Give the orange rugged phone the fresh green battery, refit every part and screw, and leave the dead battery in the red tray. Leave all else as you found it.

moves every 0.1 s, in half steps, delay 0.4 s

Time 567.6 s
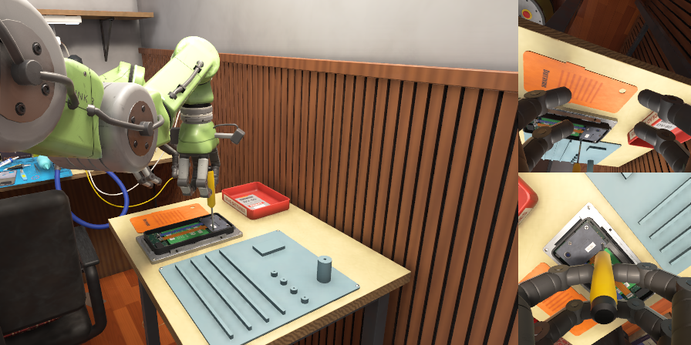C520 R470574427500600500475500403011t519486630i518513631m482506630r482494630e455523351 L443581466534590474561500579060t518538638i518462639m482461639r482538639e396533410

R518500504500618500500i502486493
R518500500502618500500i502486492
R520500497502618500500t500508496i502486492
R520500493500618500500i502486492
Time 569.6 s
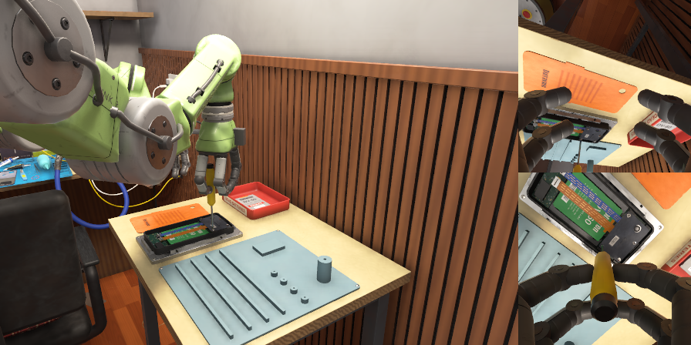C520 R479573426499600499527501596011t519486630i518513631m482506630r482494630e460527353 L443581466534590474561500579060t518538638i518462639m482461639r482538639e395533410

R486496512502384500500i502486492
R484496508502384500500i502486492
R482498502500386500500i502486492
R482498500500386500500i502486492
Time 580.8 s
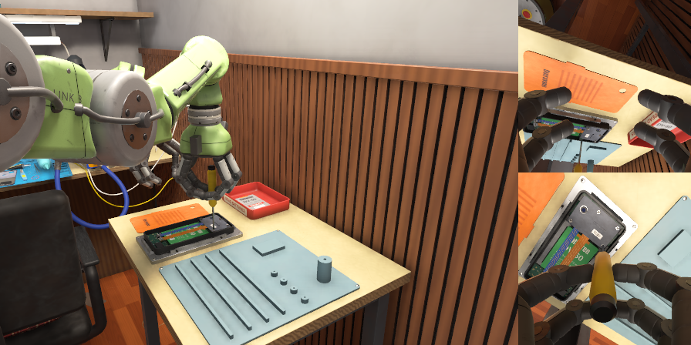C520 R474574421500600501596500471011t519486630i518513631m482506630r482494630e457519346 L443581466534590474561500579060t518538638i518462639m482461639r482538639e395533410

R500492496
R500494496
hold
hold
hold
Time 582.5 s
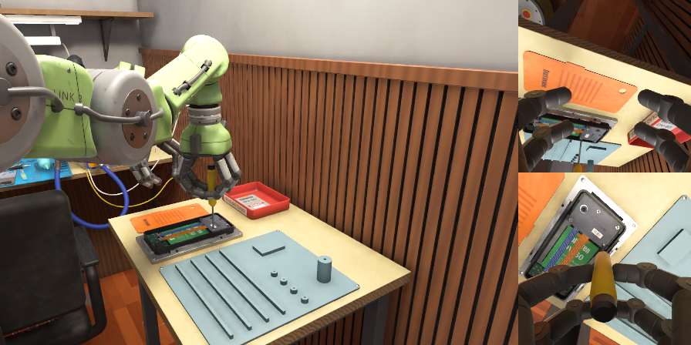C520 R474573421500600500596500471011t519486630i518513631m482506630r482494630e456519346 L443581466534590474561500579060t518538638i518462639m482461639r482538639e395533410

R488500500500556500500
R484500504500584500500
R484500508500606500500
R486500512500616500500
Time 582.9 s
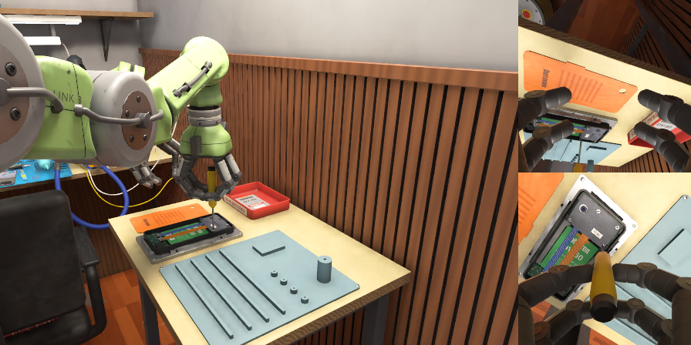C520 R474574421500600500595500469011t519486630i518513631m482506630r482494630e456519346 L443581466534590474561500579060t518538638i518462639m482461639r482538639e395533410

R488500514500616500500
R492500516500616500500
R498500516500618500500
R502500516502618500500
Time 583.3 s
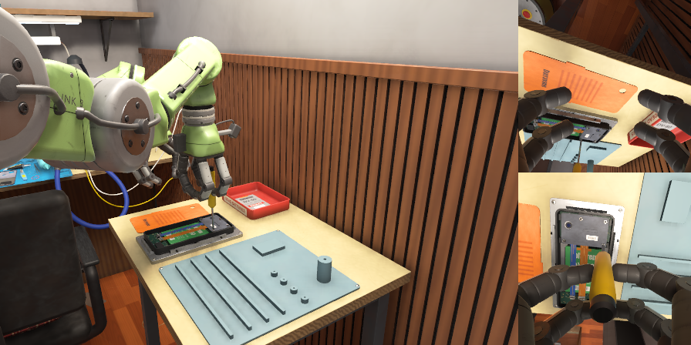C520 R471574423500600500556500417011t519486630i518513631m482506630r482494630e455521347 L443581466534590474561500579060t518538638i518462639m482461639r482538639e395533410

R506500516502618500500
R508500514500618502500
R512500510500618502500
R516500508500618500500
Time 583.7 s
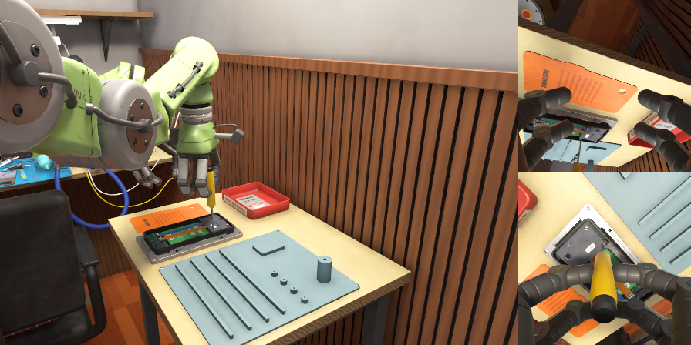C520 R470574427501600500463500407011t519486630i518513631m482506630r482494630e455522352 L443581466534590474561500579060t518538638i518462639m482461639r482538639e395533410

R518500504502618500500
R518500500502618500500
R518500496500618500500
R518500492500618500500
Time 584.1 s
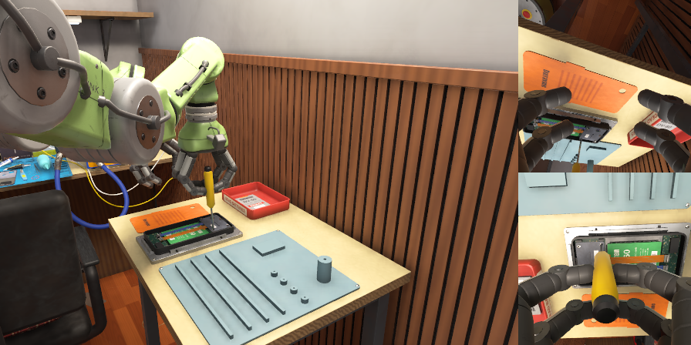C520 R472574430500600499409500458011t519486630i518513631m482506630r482494630e457522355 L443581466534590474561500579060t518538638i518462639m482461639r482538639e395533410

R518500488500618500500
R516500484500618500500
R512500482500618500500
R509500480502618500500
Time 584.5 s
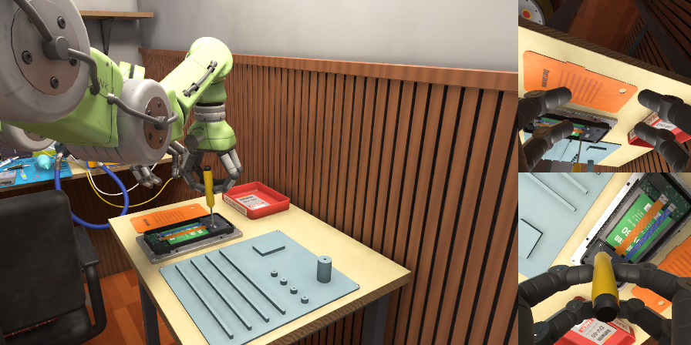C520 R476574431500600500409500542011t519486630i518513631m482506630r482494630e458522356 L443581466534590474561500579060t518538638i518462639m482461639r482538639e395533410

R507500478500614500500
R503500480500596500500
R500500484500570500500
R500496492500530498500
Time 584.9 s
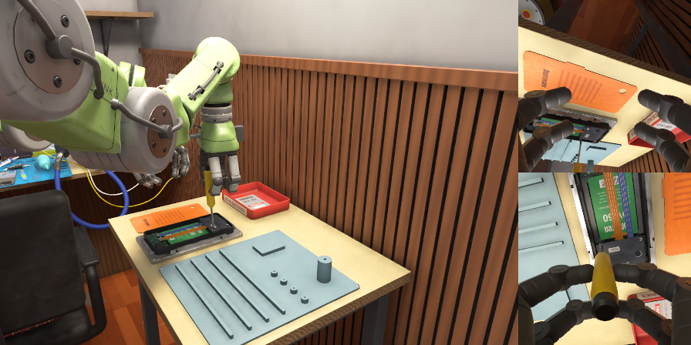C520 R479574428500600500473500596011t519486630i518513631m482506630r482494630e460524355 L443581466534590474561500579060t518538638i518462639m482461639r482538639e395533410

R500494498500498498500
R498492500500488500500
R500492500500488500500
R500494502500472500500
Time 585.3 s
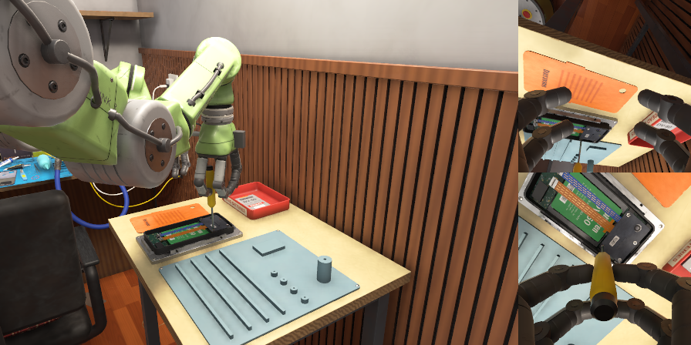C520 R479574425500600500534500594011t519486630i518513631m482506630r482494630e460527352 L443581466534590474561500579060t518538638i518462639m482461639r482538639e395533410

R500496506500448500500
R496496510500418500500
R492496514502396500500
R490498514500386500500
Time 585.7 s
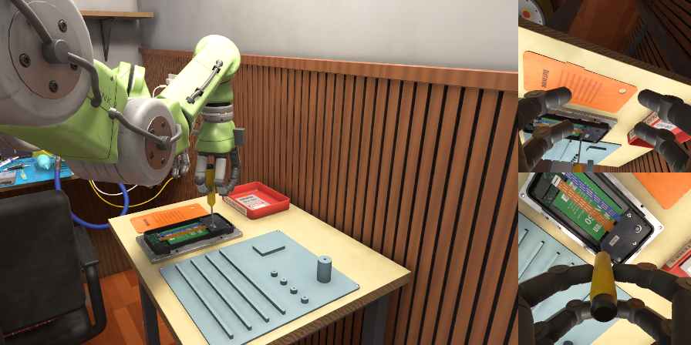C520 R479573426500600500525500597011t519486630i518513631m482506630r482494630e460527352 L443581466534590474561500579060t518538638i518462639m482461639r482538639e395533410

R486498512500384500500
R484496508500386500500
R484498504500386500500
R482496500500384500500
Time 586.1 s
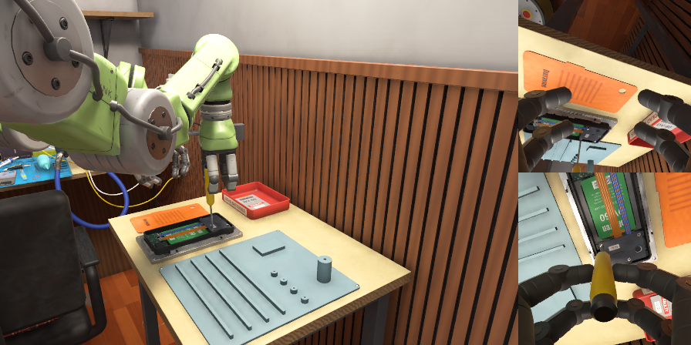C520 R478573428500600500463500593011t519486630i518513631m482506630r482494630e460524354 L443581466534590474561500579060t518538638i518462639m482461639r482538639e395533410

R480498495500384502500
R480498491500384502500
R482498490500384500500
R484498486500386500500
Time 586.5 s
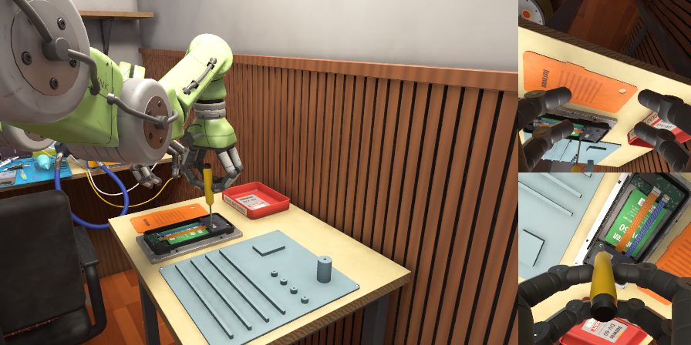C520 R475573431500600499406501534011t519486630i518513631m482506630r482494630e458522356 L443581466534590474561500579060t518538638i518462639m482461639r482538639e395533410

R488498482500386500500
R491498480502384500500
R495498478500384500500
R499498478500384500500
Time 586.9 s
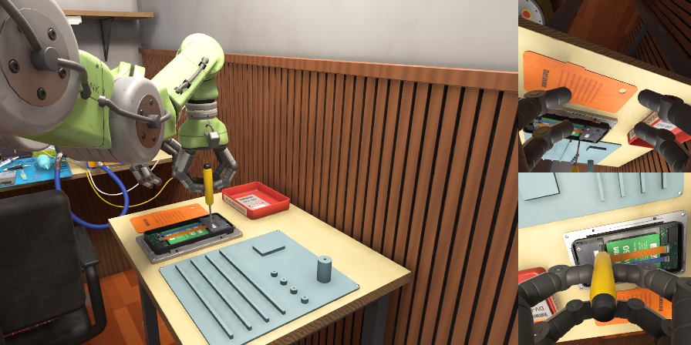C520 R471573429500600500413500451011t519486630i518513631m482506630r482494630e457521355 L443581466534590474561500579060t518538638i518462639m482461639r482538639e395533410

R503498478500384500500
R507498480500384500500
R510498482500386500500
R514496484500386500500
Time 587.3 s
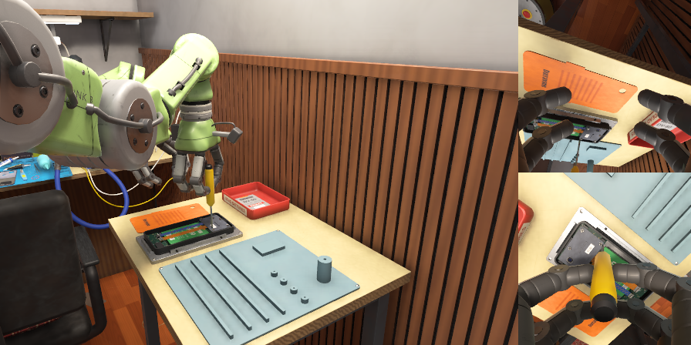C520 R470572426500600500478500402011t519486630i518513631m482506630r482494630e455522351 L443581466534590474561500579060t518538638i518462639m482461639r482538639e395533410

R516498486500388500500
R514498490500404500500
R510498494500428500500
R506498496500460500500
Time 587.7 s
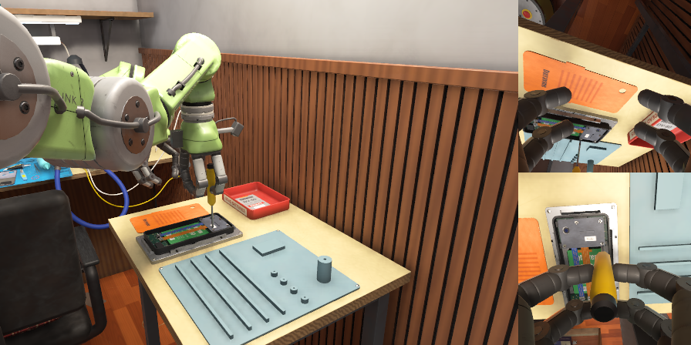C520 R471572422500600500559500419011t519486630i518513631m482506630r482494630e455521347 L443581466534590474561500579060t518538638i518462639m482461639r482538639e395533410

R502498496
hold
hold
hold
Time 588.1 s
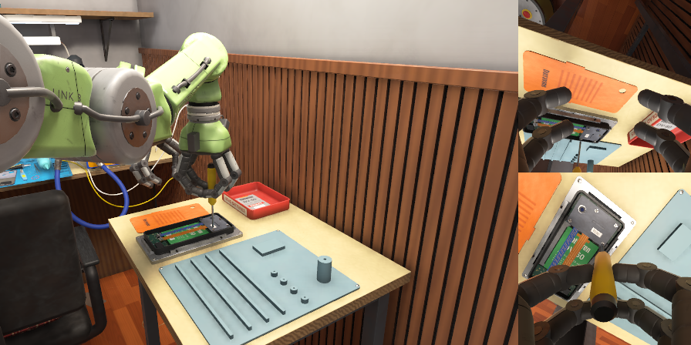C520 R474572421500600500595500469011t519486630i518513631m482506630r482494630e456518346 L443581466534590474561500579060t518538638i518462639m482461639r482538639e395533410

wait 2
R500502498
R500504500
R500504498
R500504498
R500504496
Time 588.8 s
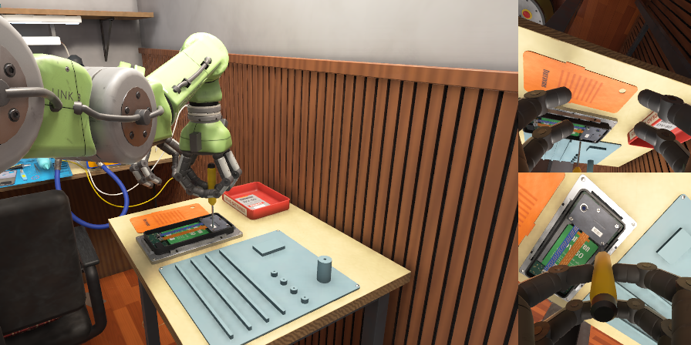C520 R474572421500600500596500471011t519486630i518513631m482506630r482494630e456518346 L443581466534590474561500579060t518538638i518462639m482461639r482538639e395533410

R500502496
hold
R500500498
hold
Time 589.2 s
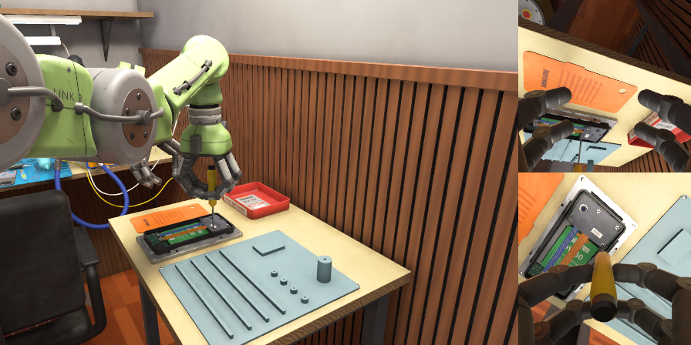C520 R474574421500600500596500471011t519486630i518513631m482506630r482494630e457519346 L443581466534590474561500579060t518538638i518462639m482461639r482538639e395533410

hold
R494500498500526500500
R488500500500556500500
R484500504500584500500
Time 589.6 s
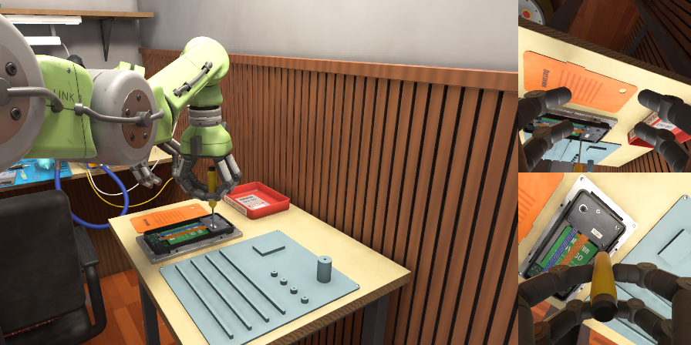C520 R474574421500600500596500471011t519486630i518513631m482506630r482494630e457519346 L443581466534590474561500579060t518538638i518462639m482461639r482538639e395533410

R482500508500606500500
R484500512500616500500
R488500514500616500500
R494500514500618500500
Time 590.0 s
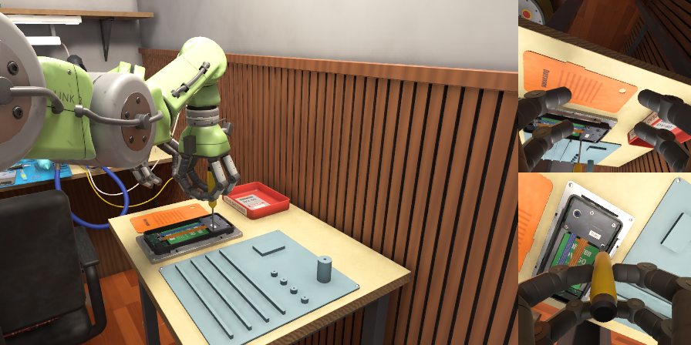C520 R473574422500600500584500446011t519486630i518513631m482506630r482494630e456520346 L443581466534590474561500579060t518538638i518462639m482461639r482538639e395533410

R498500516500618500500
R502500516502618500500
R504500516502618500500
R508500514500618500500
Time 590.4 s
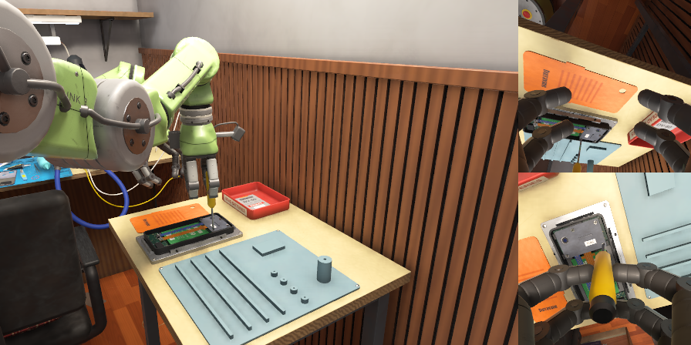C520 R470574425500600500516500401011t519486630i518513631m482506630r482494630e455521349 L443581466534590474561500579060t518538638i518462639m482461639r482538639e395533410

R512500512500616500500
R516500508502618500500
R518500504502618500500
R520500501500618500500
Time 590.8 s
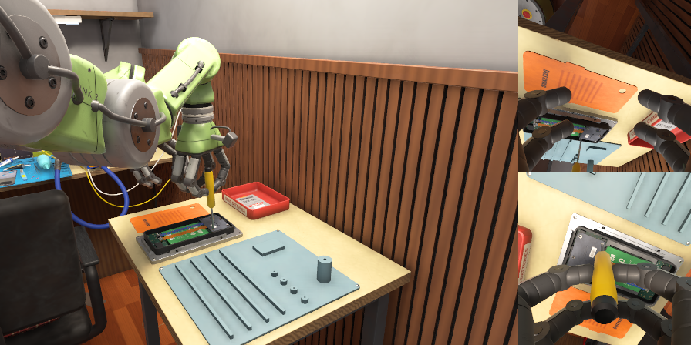C520 R470574429500600500435500424011t519486630i518513631m482506630r482494630e456522353 L443581466534590474561500579060t518538638i518462639m482461639r482538639e395533410

R520500497500618500500
R520500493502618500500
R518500488502618500500
R514500484502618500500
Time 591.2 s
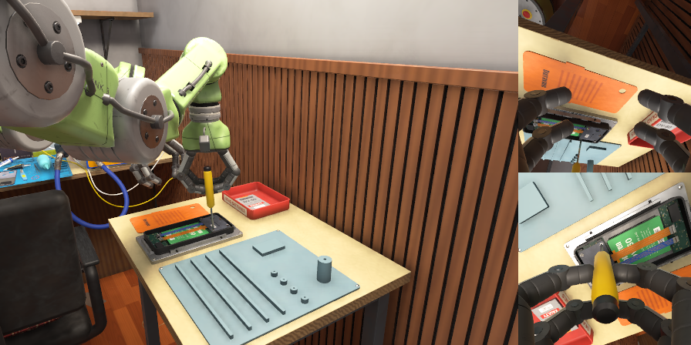C520 R474574431500600499401500511011t519486630i518513631m482506630r482494630e458522356 L443581466534590474561500579060t518538638i518462639m482461639r482538639e395533410

R513500480500618500500
R509500478500618500500
R507500478500614500500
R503500480500596500500
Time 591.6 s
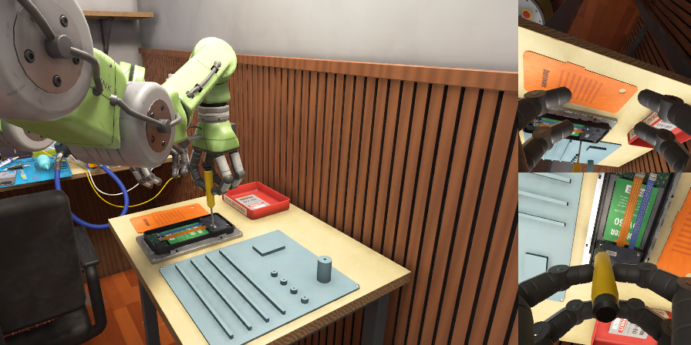C520 R478574430500600500435500576011t519486630i518513631m482506630r482494630e459523356 L443581466534590474561500579060t518538638i518462639m482461639r482538639e395533410

R498500484500570500500
R498496492500530500500
R500494498500496500500
R500492500
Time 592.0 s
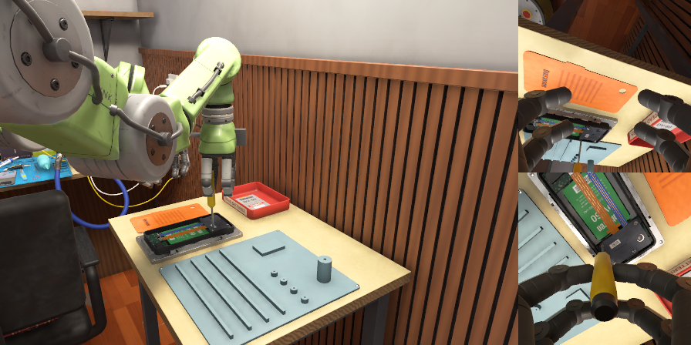C520 R480574426500600500513500599011t519486630i518513631m482506630r482494630e460526353 L443581466534590474561500579060t518538638i518462639m482461639r482538639e395533410

R500492500500490500500
R500494502500472500500
R500496506502446500500
R496496510502418500500
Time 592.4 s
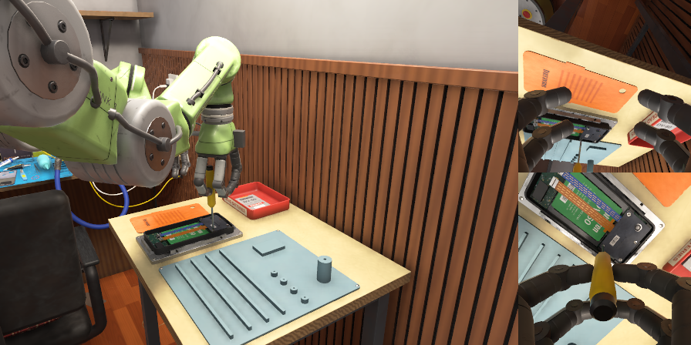C520 R479574425500600500530500596011t519486630i518513631m482506630r482494630e460527352 L443581466534590474561500579060t518538638i518462639m482461639r482538639e395533410

R494496514500396500500
R490498514500388500500
R486498512500386500500
R484496508502384500500
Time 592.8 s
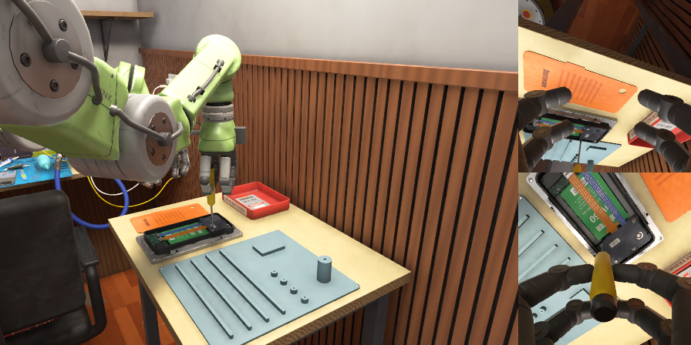C520 R479573427500600500502500600011t519486630i518513631m482506630r482494630e460526353 L443581466534590474561500579060t518538638i518462639m482461639r482538639e395533410

R482496504502384500500
R480498499500386500500
R480498495500386500500
R482498494500384500500
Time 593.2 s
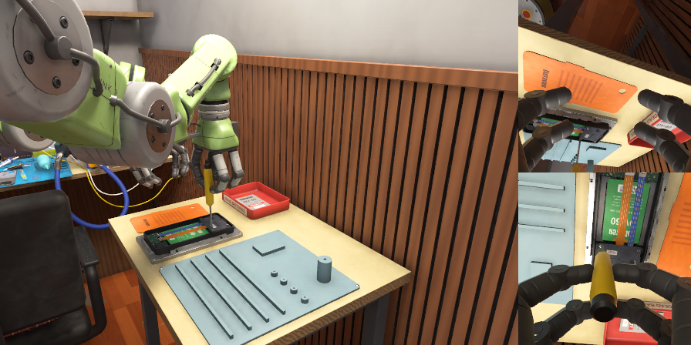C520 R477573430500600499428500570011t519486630i518513631m482506630r482494630e459523355 L443581466534590474561500579060t518538638i518462639m482461639r482538639e395533410

R482498490500384500500
R484498484500384500500
R488498482500384500500
R493498480500384500500
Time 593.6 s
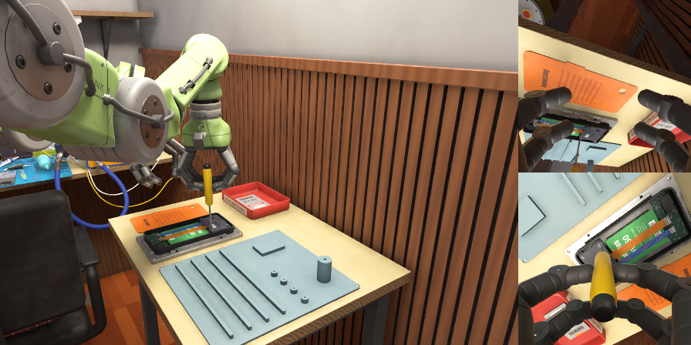C520 R473573430500600500400500492011t519486630i518513631m482506630r482494630e458522355 L443581466534590474561500579060t518538638i518462639m482461639r482538639e395533410

R495498478500384500500
R499498478500386500500
R503496480500386500500
R507498480500384500500
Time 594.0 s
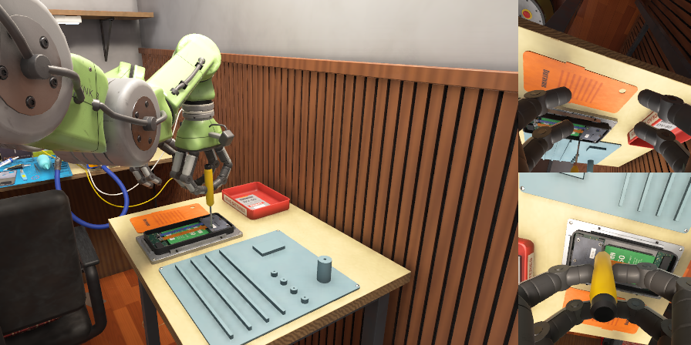C520 R470573428500600500440500420011t519486630i518513631m482506630r482494630e456522353 L443581466534590474561500579060t518538638i518462639m482461639r482538639e395533410

R511498480500384500500
R514498484500384500500
R514498486500388500500
R514498490500406500500
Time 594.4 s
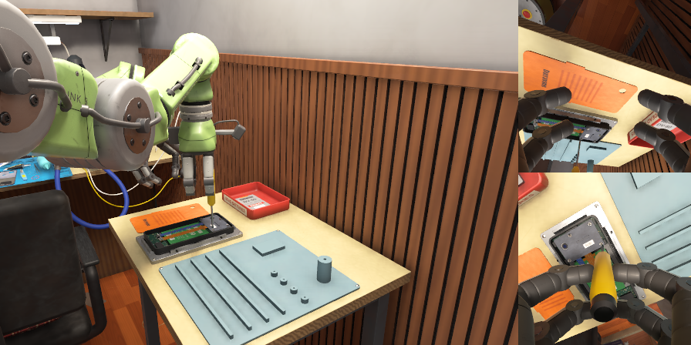C520 R470572424500600500520500402011t519486630i518513631m482506630r482494630e455521349 L443581466534590474561500579060t518538638i518462639m482461639r482538639e395533410

R510498494500430500500
R506498496500460500500
hold
hold
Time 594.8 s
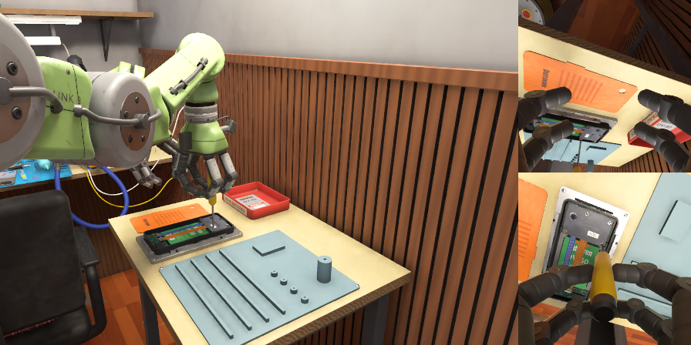C520 R473572421500600500586500448011t519486630i518513631m482506630r482494630e456519346 L443581466534590474561500579060t518538638i518462639m482461639r482538639e395533410

hold
R500498496500500500500
hold
hold
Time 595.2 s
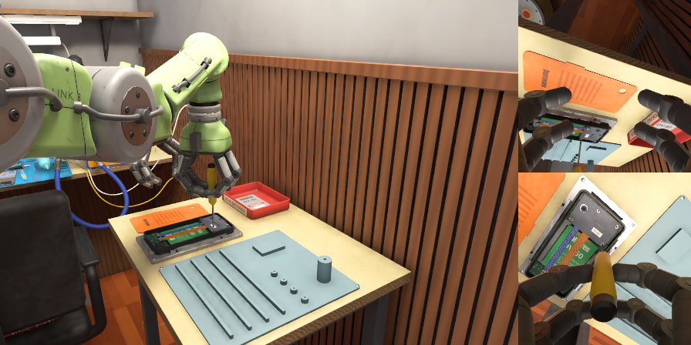C520 R474572421500600500596500471011t519486630i518513631m482506630r482494630e456518346 L443581466534590474561500579060t518538638i518462639m482461639r482538639e395533410

hold
R498502498
R500506500
R500506498
R500504498
R500502498
R500502496
